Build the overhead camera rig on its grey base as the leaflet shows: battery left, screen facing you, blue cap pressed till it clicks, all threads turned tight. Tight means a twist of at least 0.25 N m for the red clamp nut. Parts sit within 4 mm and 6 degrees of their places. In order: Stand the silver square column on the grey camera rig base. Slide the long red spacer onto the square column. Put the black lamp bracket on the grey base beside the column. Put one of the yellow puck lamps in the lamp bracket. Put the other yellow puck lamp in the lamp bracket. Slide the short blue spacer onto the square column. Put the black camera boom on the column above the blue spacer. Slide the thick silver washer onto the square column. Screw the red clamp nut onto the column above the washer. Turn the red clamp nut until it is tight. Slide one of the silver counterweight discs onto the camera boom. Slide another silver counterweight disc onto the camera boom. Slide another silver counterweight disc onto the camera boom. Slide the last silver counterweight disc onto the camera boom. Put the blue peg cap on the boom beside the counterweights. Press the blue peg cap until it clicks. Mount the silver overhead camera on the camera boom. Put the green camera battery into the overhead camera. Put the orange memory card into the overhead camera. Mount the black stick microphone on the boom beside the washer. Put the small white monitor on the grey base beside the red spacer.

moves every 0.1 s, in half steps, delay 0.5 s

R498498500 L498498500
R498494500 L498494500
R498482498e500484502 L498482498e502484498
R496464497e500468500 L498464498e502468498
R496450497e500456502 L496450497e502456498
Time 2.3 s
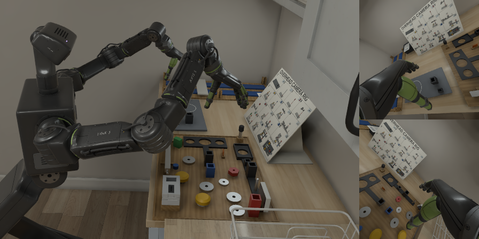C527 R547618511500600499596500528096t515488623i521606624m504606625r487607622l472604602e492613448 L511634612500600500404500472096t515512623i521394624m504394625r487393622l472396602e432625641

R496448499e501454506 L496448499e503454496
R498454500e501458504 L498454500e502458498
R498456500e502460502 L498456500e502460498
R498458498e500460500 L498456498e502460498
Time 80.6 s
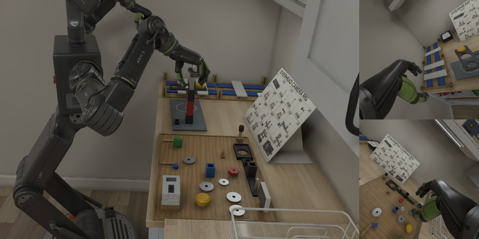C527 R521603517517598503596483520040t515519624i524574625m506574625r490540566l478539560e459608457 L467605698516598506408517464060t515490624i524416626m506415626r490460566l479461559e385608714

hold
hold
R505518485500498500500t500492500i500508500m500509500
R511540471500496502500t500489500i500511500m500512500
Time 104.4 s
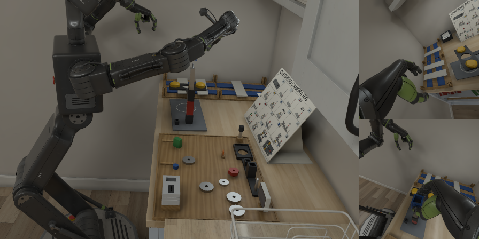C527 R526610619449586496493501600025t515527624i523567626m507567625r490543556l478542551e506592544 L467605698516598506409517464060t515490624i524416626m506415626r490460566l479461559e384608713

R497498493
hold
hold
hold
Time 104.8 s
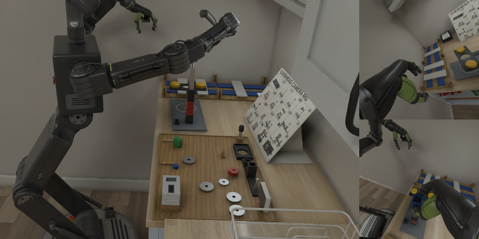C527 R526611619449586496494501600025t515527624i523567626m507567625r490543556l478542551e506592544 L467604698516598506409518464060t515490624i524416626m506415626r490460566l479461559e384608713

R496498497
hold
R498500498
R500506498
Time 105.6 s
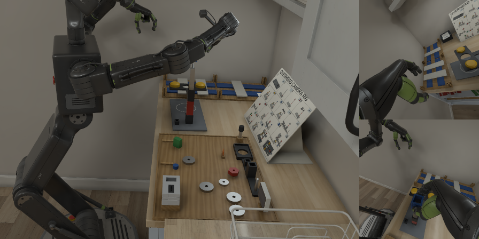C527 R526611619450586496494501600025t515527624i523567626m507567625r490543556l478542551e506593544 L467604698516598506409518464060t515490624i524416626m506415626r490460566l479461559e384608713

R499510496500500500500
R496508497
R496508497
R498510498
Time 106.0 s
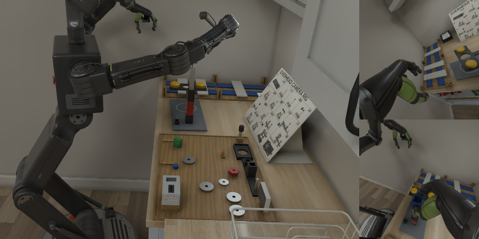C527 R526613620449586497494500600025t515527624i523567626m507567625r490543556l478542551e506594543 L467605698516598506409517464060t515490624i524416626m506415626r490460566l479461559e384608713

R499510496
R499508496
R499508496
R497510495
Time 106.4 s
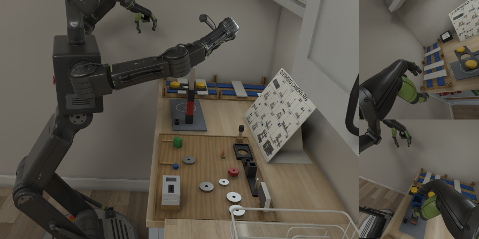C527 R526615620449586497494501600025t515527624i523567626m507567625r490543556l478542551e507595543 L467604698516598506409518464060t515490624i524416626m506415626r490460566l479461559e384608713

R497510495
R498508498e500496502
R498508498e500498502
hold
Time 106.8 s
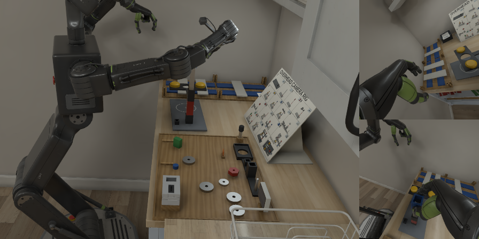C527 R526618620449586497494501600025t515527624i523567626m507567625r490543556l478542551e507597542 L467604698516598506409518464060t515490624i524416626m506415626r490460566l479461559e384608713

hold
hold
R498516498
R498536498
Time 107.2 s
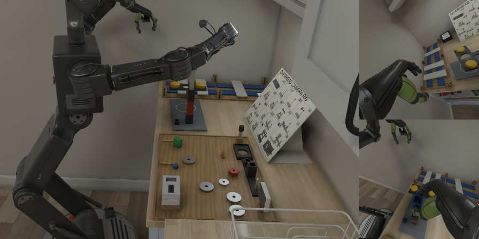C527 R526620619449586497494501600025t515527624i523567626m507567625r490543556l478542551e507597541 L467604698516598506409517464060t515490624i524416626m506415626r490460566l479461559e384608713

R499550496
R499554496
R499558496
R497556495e504528490
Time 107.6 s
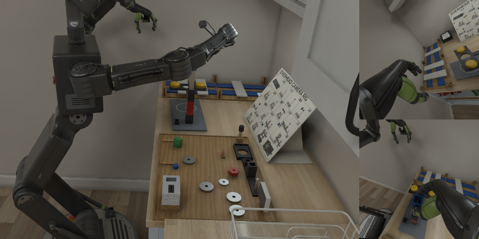C527 R526621619449586497494500600025t515527624i523567626m507567625r490543556l478542551e507598540 L467604698516598506409518464060t515490624i524416626m506415626r490460566l479461559e384608713

R499548496e503518496
R498538498
R498522498
R498510498
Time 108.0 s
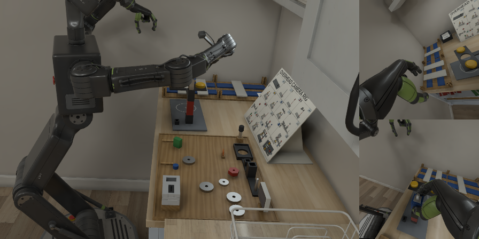C527 R526633619449586497494501600025t515527624i523567626m507567625r490543556l478542551e509603538 L467604698516598506409517464060t515490624i524416626m506415626r490460566l479461559e384608713

hold
hold
hold
Rt502513497i500493498m499492497
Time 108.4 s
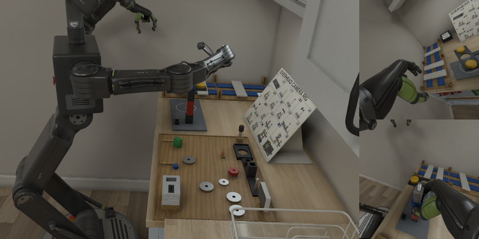C527 R526643619449586497494501600025t515527624i523567626m507567625r490543556l478542551e509608537 L467605698516598506409517464060t515490624i524416626m506415626r490460566l479461559e384609713

Rt501500500i500499500m500499500
Rt500498500i500502500m500502500
Rt499497500i499504500m500505500
Rt499494500i500507500m500508500r500499502l500499501
Rm500505500r500497503l501498505
Rt500497500r500498506l501499504
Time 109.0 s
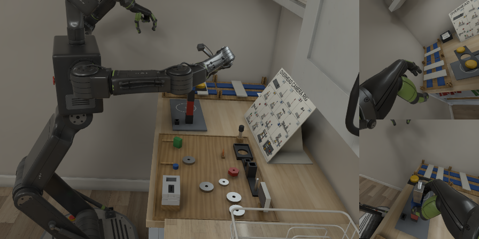C527 R526644619449586497494501600025t515527624i524567626m507567625r490543556l478542551e509609536 L467604698516598506409518464060t515490624i524416626m506415626r490460566l479461559e384609713

Rr500499504l501498504
R505486497i500499500l500499504
R519462497r500500502l500500504
R534446489t500497500i500503500m500503500r500500502
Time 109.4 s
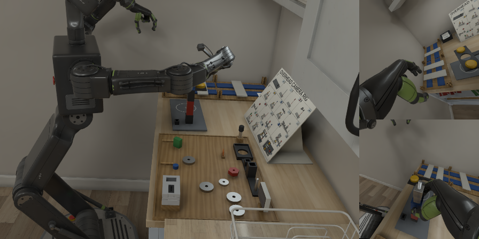C527 R526644619449586497494501600035t515522624i523571626m507572625r490543556l478541551e509609536 L467604698516598506409517464060t515490624i524416626m506415626r490460566l479461559e384609713

R547444473500500498500r500500502
R551460449501500494500r500500502
R549488423500500488500r500500502
R546510406501502482500r500500502e507494434
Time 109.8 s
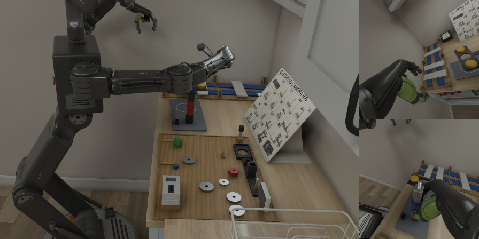C527 R527643619449586497494501600041t515519624i524575626m507574625r490540562l479539557e509609537 L467604698516598506409518464060t515490624i524416626m506415626r490460566l479461559e384609713

R542518401501502480500
R540520403502500478500
R538524405502500476500
R537524407502500474500
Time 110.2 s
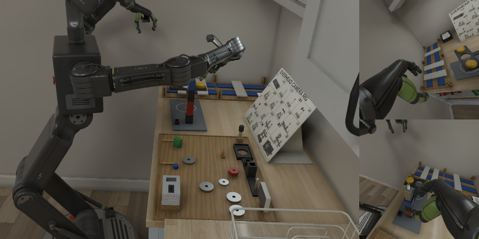C527 R536633614451587497494500600046t515517624i524577626m507577625r490540564l478539559e508604542 L467605698516598506409518464060t515490624i524416626m506415626r490460566l479461559e384609713

R535526406500500474500e486506425
R535528406501502472500e486504427
R536528404503502472500e481510428
R536530404503502472500e480516434
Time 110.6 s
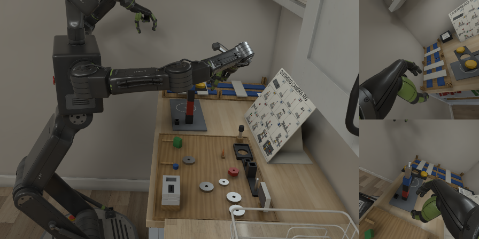C527 R547636594464593498495500600046t515516624i524577626m507577625r490540566l478539559e509604526 L467604697516598506409518464060t515490624i524416626m506415626r490460566l479461559e384608713

R535532406501500472500e477518440
R533534408500500474500e476518446
R535534408502502474500e476516449
R533538406502502474500
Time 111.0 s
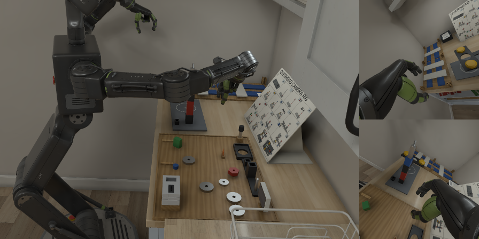C527 R557644571486599499496500600046t515516624i524577626m507577625r490540566l478539559e505606505 L467604698516598506409518464060t515490624i524416626m506415626r490460566l479461559e384608713

R533536408500500476500
R533540410500500478500
R534544412502502478500
R532548418501502480500
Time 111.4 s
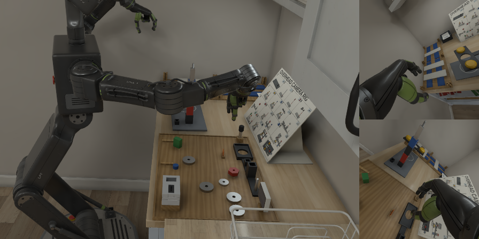C527 R566651551506600500497500600046t515516624i524577626m507577625r490540566l478539559e500610492 L467605698516598506409517464060t515490624i524416626m506415626r490460566l479461559e384609713

R526550425501500484500
R519548446500500490500
R511546471
R504534490
